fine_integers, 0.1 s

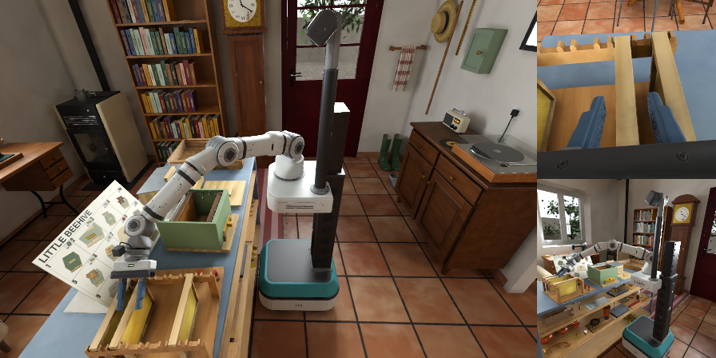R 542 721 965, -6 82 -58, 100 7 0, 42. Base. Camera 105 1107 1647, 5 -83 -55, -100 -3 -4
54181,72065,96450,-15769,-16965,-8218,4206,0,0,0

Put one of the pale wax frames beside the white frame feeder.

54181,72067,96458,-15800,-16964,-8168,4206,0,2,0
